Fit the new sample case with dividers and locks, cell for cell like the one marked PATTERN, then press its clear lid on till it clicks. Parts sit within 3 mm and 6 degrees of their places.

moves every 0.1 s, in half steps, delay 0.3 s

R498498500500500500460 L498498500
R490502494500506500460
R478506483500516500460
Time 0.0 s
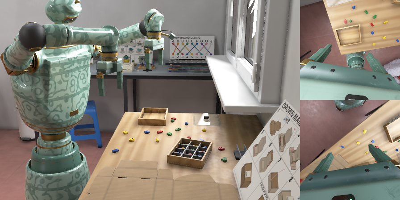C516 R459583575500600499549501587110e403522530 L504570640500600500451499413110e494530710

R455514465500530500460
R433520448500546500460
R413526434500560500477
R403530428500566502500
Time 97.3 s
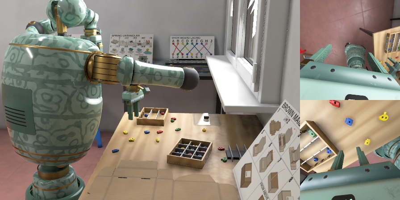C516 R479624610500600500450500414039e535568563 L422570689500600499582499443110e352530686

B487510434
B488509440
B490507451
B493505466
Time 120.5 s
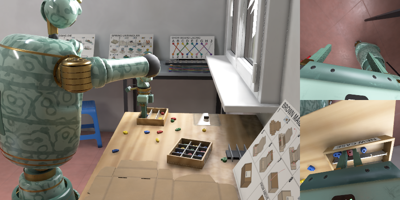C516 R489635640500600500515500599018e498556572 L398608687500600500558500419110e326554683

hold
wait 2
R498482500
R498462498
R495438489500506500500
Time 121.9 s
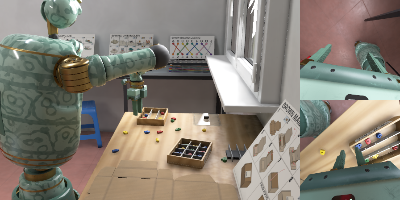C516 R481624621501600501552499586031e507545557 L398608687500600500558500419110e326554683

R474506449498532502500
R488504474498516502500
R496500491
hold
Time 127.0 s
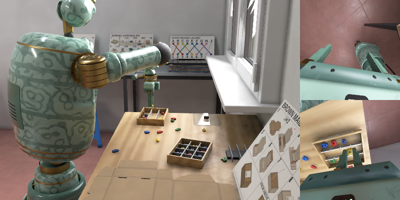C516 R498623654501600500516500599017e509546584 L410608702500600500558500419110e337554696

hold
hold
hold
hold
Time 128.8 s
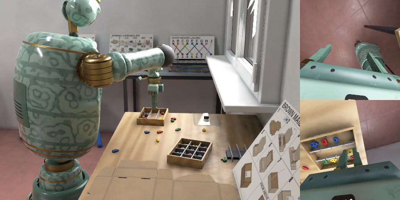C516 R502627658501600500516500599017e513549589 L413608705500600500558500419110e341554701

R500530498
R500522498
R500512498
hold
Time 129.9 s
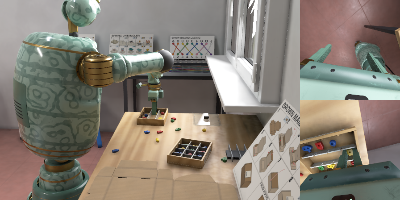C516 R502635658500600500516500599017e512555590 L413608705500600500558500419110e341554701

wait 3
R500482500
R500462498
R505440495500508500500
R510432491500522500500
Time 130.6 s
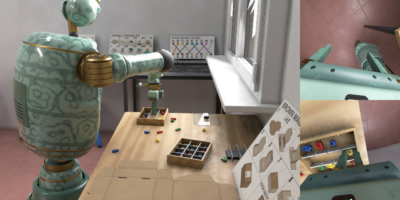C516 R502635658500600500516500599020e512555590 L413608705500600500558500419110e341554701

R523456484500546500500
R535488476500566500519
R542506470500576500500
R542508468500578500500
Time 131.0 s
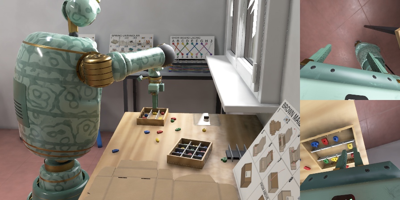C516 R503624657501600500523500597020e514547588 L413608705500600500558500419110e341554701

R542506468500580500500
R542506470500580500500
R540508470500580502500
R540508470500578500500
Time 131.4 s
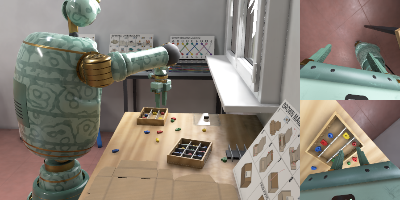C516 R511623651500600500568500573039e518547582 L413608705500600500558500419110e341554701

R538506471500572500500
R535504476500566500500
R527504482500550500500
R518502488500532500500
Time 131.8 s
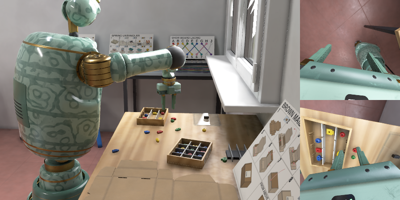C516 R520625645500600500597500523039e522549576 L413608705500600500558500419110e341554701

R506500492500516500500
hold
hold
hold
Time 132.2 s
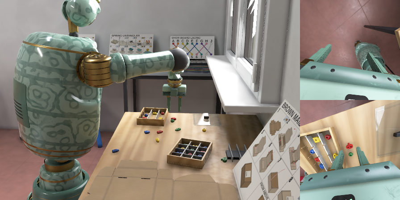C516 R527626642499600500599501485039e525550572 L413608705500600500558500419110e341554701

hold
R498510500500496498500
R498522498500494498500
R498536498500492500500
R498540498500490500500
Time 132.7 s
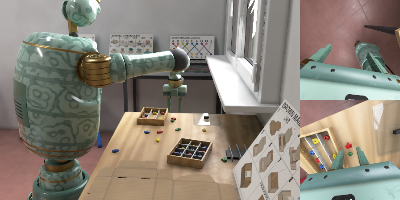C516 R527626641500600500599500483039e525550571 L413608705500600500558500419110e341554701

R498538498
R500526498
R498514498
hold
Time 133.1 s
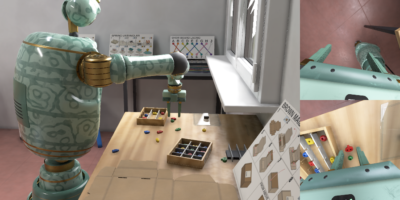C516 R526634641500600500599500489039e524554572 L413608705500600500558500419110e341554701

hold
R500498500500500500483
hold
hold
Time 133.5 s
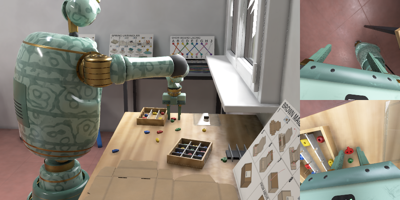C516 R526637641500600500599500489039e524556573 L413608705500600500558500419110e341554701

hold
hold
R500500500500500500496
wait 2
R500482498
R498460498500502500500
R492440502500512500500
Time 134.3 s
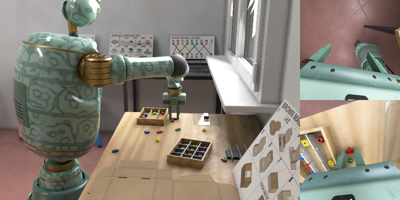C516 R526637641500600500599500489025e524556573 L413608705500600500558500419110e341554701

R482436504500528500500
R471458509500550500500
R461486511500568500500
R458500512500578500500
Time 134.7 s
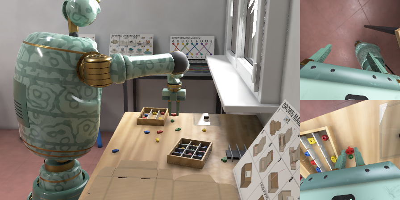C516 R526629641500600500599500486025e525552572 L413608705500600500558500419110e341554701

R456502512500580500500
R456502512500578502500
R456502512500578502500
R456500512500580500500
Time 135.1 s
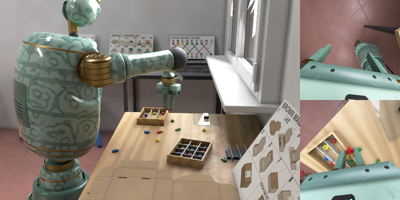C516 R518624643500600500583500444025e524550573 L413608705500600500558500419110e341554701

R456500512500580500500
R458502512500574500500
R463502510500566500500
R473506506500550500500
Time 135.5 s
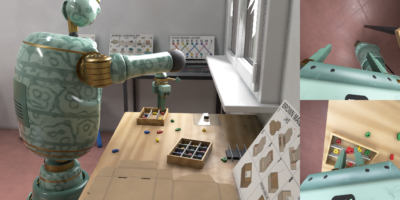C516 R509625646500600500538500408025e522552576 L413608705500600500558500419110e341554701

R482510502500532500500
R492508500500516500500
hold
hold
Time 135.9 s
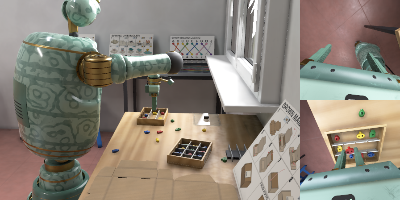C516 R502625648500600500492500400025e521555579 L413608705500600500558500419110e341554701

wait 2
R498506500500502500500
R496514501
R496528501
R498536500
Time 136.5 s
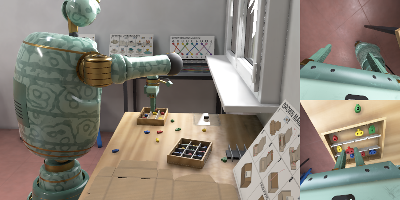C516 R501627648500600500485500401025e520556579 L413608705500600500558500419110e341554701

R500532500
R500522498
R500510498
hold
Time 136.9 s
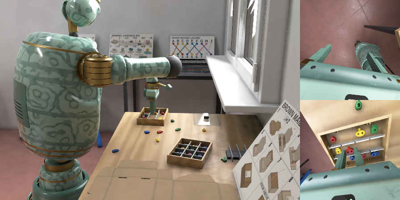C516 R500632648500600500484500401025e519559580 L413608705500600500558500419110e341554701

hold
R500500500
R500502500500500500510
R500502500500500500504
hold
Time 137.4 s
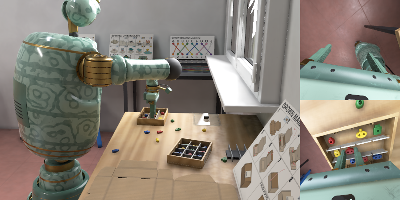C516 R500635648500600500484500401025e519561580 L413608705500600500558500419110e341554701

hold
hold
hold
hold
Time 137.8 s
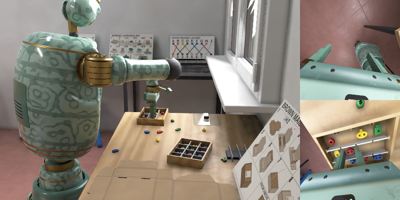C516 R500635648500600500484500401029e519561580 L413608705500600500558500419110e341554701

R500482498
R500462498
R505440495
R518432488
R550458468500502500500
R582492446
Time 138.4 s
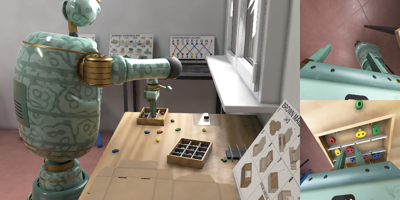C516 R500632648500600500484500401029e520559580 L413608705500600500558500419110e341554701

R591512438
R583514442
R560510458
R539506473
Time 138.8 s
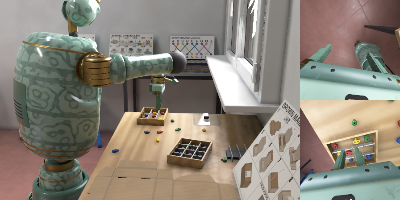C516 R510623642500600500483500402029e525553572 L413608705500600500558500419110e341554701

R519504485
hold
hold
hold
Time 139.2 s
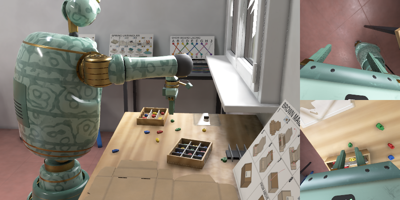C516 R524626633500600500483500401029e529554562 L413608705500600500558500419110e341554701

R500498500
hold
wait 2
R496510501500502500500
R494524501500504500500
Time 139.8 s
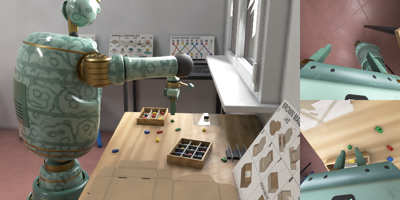C516 R525626633500600500483500402029e529554562 L413608705500600500558500419110e341554701

R494536501500506500500
R494540501
R496536501500502498500
R498528500
R500514500
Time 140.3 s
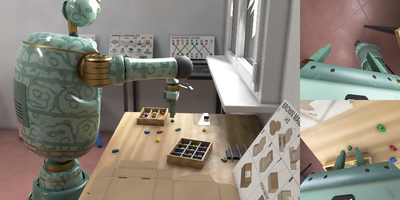C516 R524630633500600500480500402029e528557563 L413608705500600500558500419110e341554701

hold
hold
R498498500500500500485
hold
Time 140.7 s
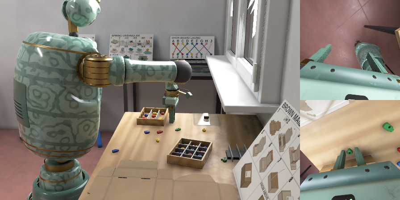C516 R524637633501600500479500402029e528561564 L413608705500600500558500419110e341554701

hold
hold
hold
R500500498500500500497
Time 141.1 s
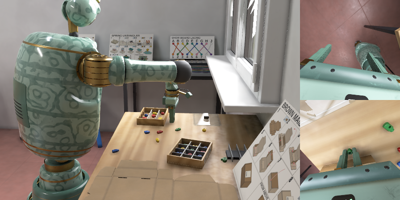C516 R524637633501600500479500402016e528560564 L413608705500600500558500419110e341554701

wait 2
R500484500
R498468500
R492446502
R480438502
R447454512500496500500
R414480520500492500500
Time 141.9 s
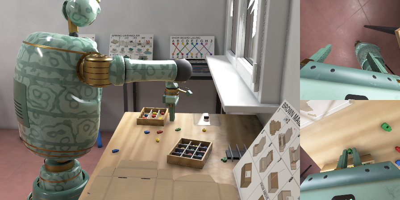C516 R524633633501600500479500402016e528559563 L413608705500600500558500419110e341554701

R406496521500490500500
R416502517500492500500
R439508512
R463510507500496502500
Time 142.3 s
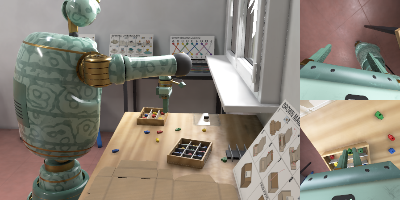C516 R513625636501600500482500402016e527553566 L413608705500600500558500419110e341554701

R480508502
hold
hold
hold
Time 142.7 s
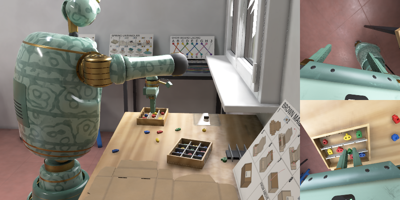C516 R500626638501600500486500401016e525555572 L413608705500600500558500419110e341554701

hold
R502506500500502500500
R502514500
R500528500500502500500
R500538498
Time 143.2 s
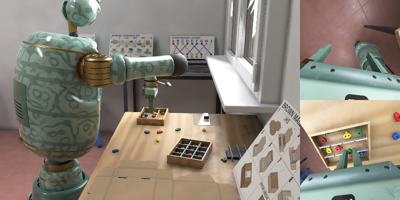C516 R499626638500600500487500401016e525555572 L413608705500600500558500419110e341554701

R500536498
R500524500
R500512500
hold
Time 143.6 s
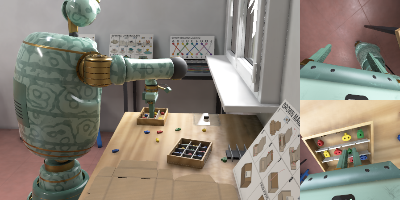C516 R499633638500600500485500401016e524559572 L413608705500600500558500419110e341554701

hold
R500500498500500500504
hold
hold
hold
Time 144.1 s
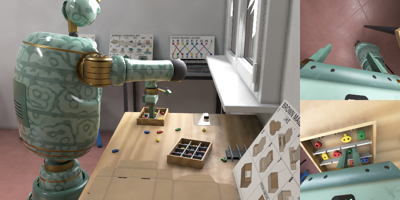C516 R499635638500600500485500401016e524561573 L413608705500600500558500419110e341554701

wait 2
R498482500
R500462500
R502438491
R507428476
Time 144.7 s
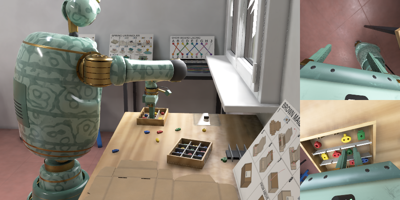C516 R499635638500600500485500401020e524561572 L413608705500600500558500419110e341554701

R523448439
R537480403500500500496
R545498383
R546502379
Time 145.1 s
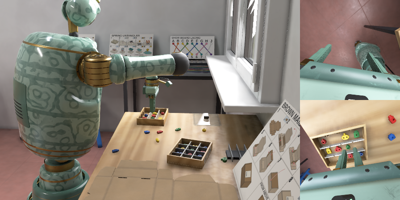C516 R500622635501600500485500401020e526554570 L413608705500600500558500419110e341554701

R545500381498502500500
R549500380498504500500
R555502383498514500500
R564504387498528500500
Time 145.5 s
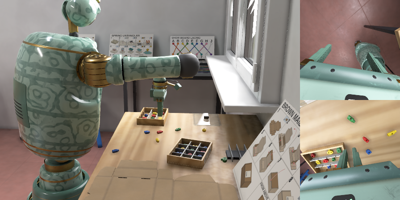C516 R510621611501600501485501401016e532551546 L413608705500600500558500419110e341554701

R574504395498542500500
R584506403498556500500
R590506410498566500500
R595508411498574500500
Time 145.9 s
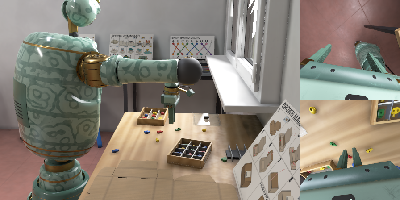C516 R523622588500600501471501404016e531551520 L413608705500600500558500419110e341554701

R597508412498576498500e474502449
R597508412498578498500e479500464
R597506414498578498500
R597506414500576498500
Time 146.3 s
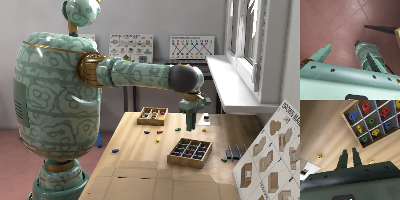C516 R543623569500600500430500429016e525553502 L413608705500600500558500419110e341554701

R590506420500572498500
R580506428498564498500
R559504445498548498500
R541502464500532498500
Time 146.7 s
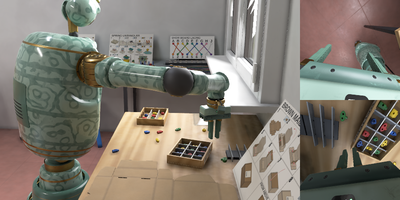C516 R563624552500600500403500477016e521553495 L413608705500600500558500419110e341554701

R520502481500516498500
R507500494
hold
hold
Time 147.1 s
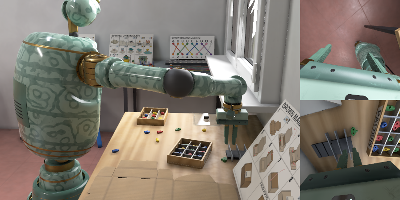C516 R575625542500600500400500508016e521554495 L413608705500600500558500419110e341554701

hold
R500516498
R502530498
R502536498
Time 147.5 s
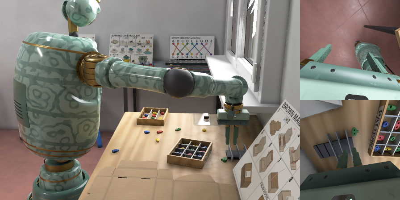C516 R575625542500600500400500509016e521554495 L413608705500600500558500419110e341554701

R500532500500502500500
R500518500
hold
hold
